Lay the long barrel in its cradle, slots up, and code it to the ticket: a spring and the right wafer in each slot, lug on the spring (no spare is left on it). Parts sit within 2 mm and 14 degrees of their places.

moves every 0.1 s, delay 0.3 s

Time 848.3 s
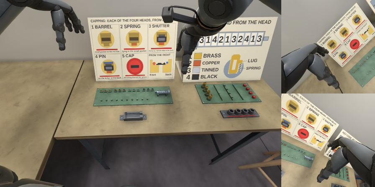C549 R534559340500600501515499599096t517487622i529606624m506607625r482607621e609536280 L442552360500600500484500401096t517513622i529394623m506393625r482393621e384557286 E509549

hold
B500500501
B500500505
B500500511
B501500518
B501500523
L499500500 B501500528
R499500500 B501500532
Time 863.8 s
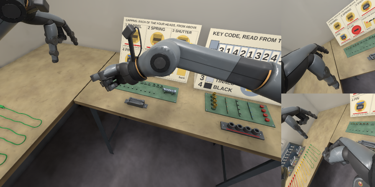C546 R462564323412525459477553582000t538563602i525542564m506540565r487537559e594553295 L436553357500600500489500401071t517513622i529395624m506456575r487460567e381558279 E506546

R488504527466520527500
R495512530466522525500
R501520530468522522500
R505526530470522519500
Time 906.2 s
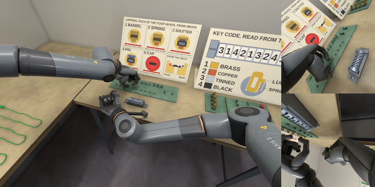C546 R466600355473454585442578523000t538563602i525542564m506540565r487537559e574580297 L487614378500600500425500434006t517469608i525438609m506456575r487460567e407533306 E506546

L500505500
hold
hold
hold
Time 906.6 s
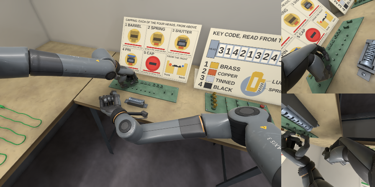C546 R466600355473454585442578523000t538563602i525542564m506540565r487537559e574580297 L485620384500600500425501434006t517469608i525438609m506456575r487460567e409536308 E506546

Lt500495500i499505500
L500500500
Li499505500
Lt500497500i499505500
Li499505500
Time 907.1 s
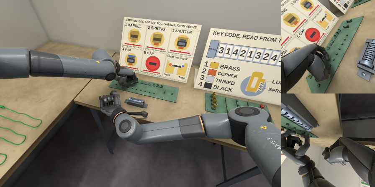C546 R466600355473454585442578523000t538563602i525542564m506540565r487537559e574580297 L485620384500600501425501434005t517468608i525439609m506456575r487460567e409537308 E506546

Lt500497500i499505500
Lt500496500
Lt500496500
Lt500498500
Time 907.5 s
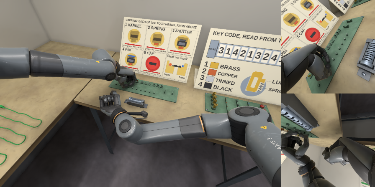C546 R466600355473454585442578523000t538563602i525542564m506540565r487537559e574580297 L485620384500600501425501434000t517464608i525446609m506456575r487460567e409537308 E506546

Lt501498498i500503498m500500499r500500499
Lt501497497i500504497m500500497r500500497
Li500505498
L500499500t501496498i500504498m500500497r500500497
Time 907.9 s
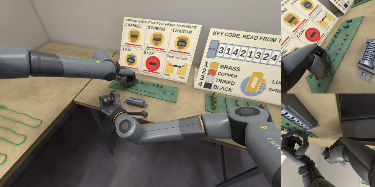C546 R466600355473454585442578523000t538563602i525542564m506540565r487537559e574580297 L485620384500600501425501434000t517461608i524449610m506456575r487460567e409537308 E506546

L500497500m500500497r500500497
L500492499m500500497r500500497
L500488499m500500497r500500497
L503484493
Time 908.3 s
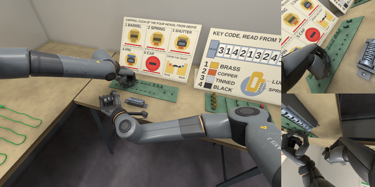C546 R466600355473454585442578523000t538563602i525542564m506540565r487537559e574580297 L485620384500600501425501434000t517462608i524450609m506456572r487460563e409537308 E506546

L509482483m500500497r500499499
L514486471
L519494461e492491492
L520500458
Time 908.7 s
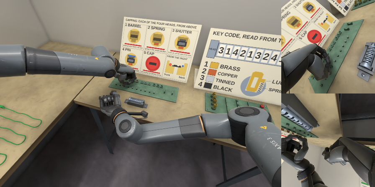C546 R466600355473454585442578523000t538563602i525542564m506540565r487537559e574580297 L485615382500600501425501434000t517462608i524450609m506456568r487460560e408534307 E506546

L519502462
L515504469
L511505477
L507504486
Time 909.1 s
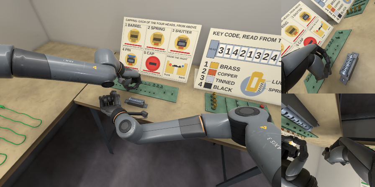C546 R466600355473454584441578523000t538563602i525542564m506540565r487537559e574580297 L493612367500600501425501434000t517462608i524450609m506456566r487459559e404531304 E506546

L504503494
L501502499
hold
hold
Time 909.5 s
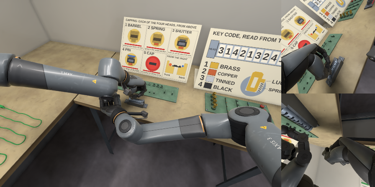C546 R466600355473454585442578523000t538563602i525542564m506540565r487537559e574580297 L497613357500600501425501434000t517462608i524450609m506456566r487459559e403534303 E506546

hold
L500501500
L500503500
L500504499
L500503500
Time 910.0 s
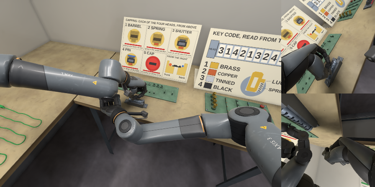C546 R466600355473454585442578523000t538563602i525542564m506540565r487537559e574580297 L498614356500600501425501434000t517462608i524450609m506456566r487459559e403534303 E506546

L500503500
L500503500
hold
L500501500
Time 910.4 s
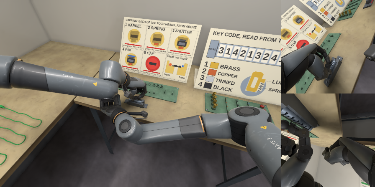C546 R466600355473454585442578523000t538563602i525542564m506540565r487537559e574580297 L498615356500600501425501434000t517462608i524450609m506456566r487459559e403535304 E506546

hold
hold
Lt501497499i500503498r500499499
Lt500499500i500501500r500500499
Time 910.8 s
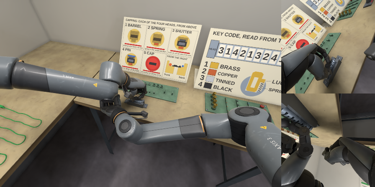C546 R466600355473454585442578523000t538563602i525542564m506540565r487537559e574580297 L498616356500600501425501434000t517462608i524450609m506456566r487459559e403536304 E506546

Lt500501500i500499500r500501500
Lt500502500i500497500m500500501r500501502
Lt500507500i501490500m500500505r500501504
Lt500508500i501490500m500500506r500500505
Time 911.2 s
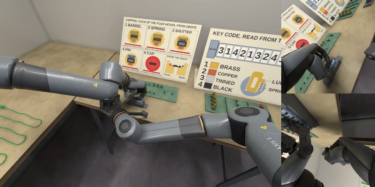C546 R466600355473454585442578523000t538563602i525542564m506540565r487537559e574580297 L498616356500600501425501434000t517462608i524450609m506456566r487458559e403536304 E506546

Lt500504500m500500506r500500505
Lm500500504
L500499499m500500503r500500502
L500496500
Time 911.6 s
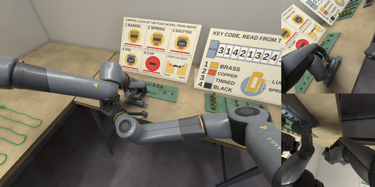C546 R466600355473454585442578523000t538563602i525542564m506540565r487537559e574580297 L498616356500600501425501434003t517468608i525441609m506456570r487460563e403536304 E506546

L500493502r500500501
L498492508
L495492516
L492495527e508491504
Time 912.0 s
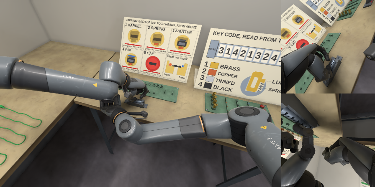C546 R466600355473454585442578523000t538563602i525542564m506540565r487537559e574580297 L498615356500600501425501434005t517469608i525439609m506456574r487460566e403535304 E506546

L489500536e512493507
L489503539
L489506536
L491509529
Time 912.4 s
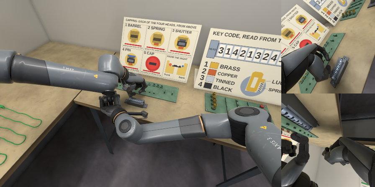C546 R466600355473454584442578524000t538563602i525542564m506540565r487537559e574580297 L496613364500600501425501434005t517469608i525439609m506456575r487460567e405532304 E506546

L494513520
L497513511
L499511504
L499506501
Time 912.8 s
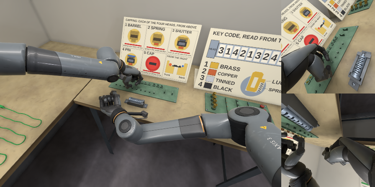C546 R466600355473454585442578523000t538563602i525542564m506540565r487537559e574580297 L491615379500600500425500434005t517469608i525439609m506456575r487460567e410533308 E506546

L499503499
hold
hold
hold
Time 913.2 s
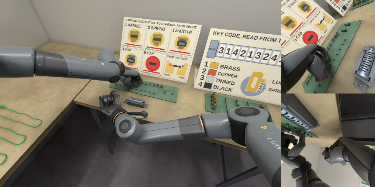C546 R466600355473454585442578523000t538563602i525542564m506540565r487537559e574580297 L491620382500600501425501434005t517469608i525439609m506456575r487460567e412536310 E506546

Lt500495500i499505500
hold
Li499505500
Lt500497500i499505500
Lt500497500i499505500
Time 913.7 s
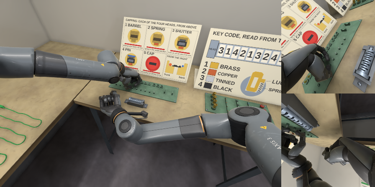C546 R466600355473454585442578523000t538563602i525542564m506540565r487537559e574580297 L490620382500600501425501434003t517468608i525440609m506456575r487460567e411536310 E506546

Lt500496500i499505500
Lt500496499
Lt500500499i500501499
Lt501497498i500504497m500500499r500500499
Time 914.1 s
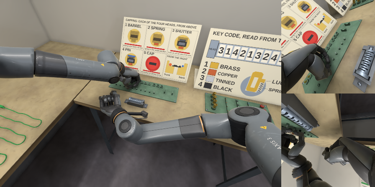C546 R466600355473454585442578523000t538563602i525542564m506540565r487537559e574580297 L490620382500600501425501434000t517463608i524447609m506456575r487460567e411536310 E506546

Lm500500497r500500497
L501499500i500504498
L501497500t501496498m500500497r500500497
L500493500m500500497r500500497
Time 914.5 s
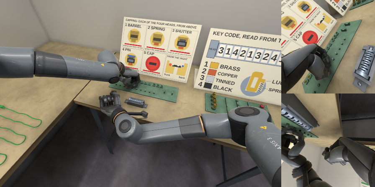C546 R466600355473454585442578523000t538563602i525542564m506540565r487537559e574580297 L490620382500600501425501434000t517461608i524449609m506456575r487460566e411536310 E506546

L500489499m500500497r500500497
L501485493e497489496
L503480485m500500497r500499498
L506483473
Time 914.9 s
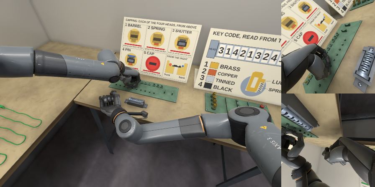C546 R466600355473454585442578523000t538563602i525542564m506540565r487537559e574580297 L491619382500600501425501434000t517461608i524449609m506456570r487459562e411536309 E506546

L508491460
L508498456r500499499
L508500460
L506502469
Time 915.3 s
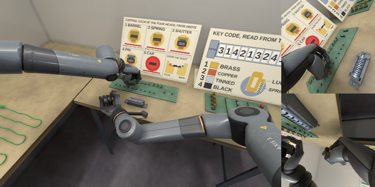C546 R466600355473454584441578523000t538563602i525542564m506540565r487537559e574580297 L492612375500600501425501434000t517461608i524449609m506456567r487459560e408531306 E506546

L505504477e495501496
L503504485
L502503493
hold
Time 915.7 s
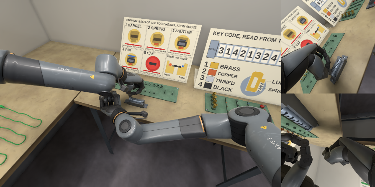C546 R466600355473454584442578523000t538563602i525542564m506540565r487537559e574580297 L495611358500600502425501434000t517461608i524449609m506456567r487458559e402532302 E506546

hold
hold
L500504500
L500508500
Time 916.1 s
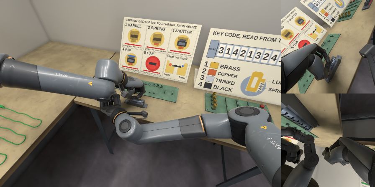C546 R466600355473454585442578523000t538563602i525542564m506540565r487537559e574580297 L496612354500600501425501434000t517461608i524449609m506456567r487458559e401532301 E506546

L500508500
L500505501
L500503501
L500502500
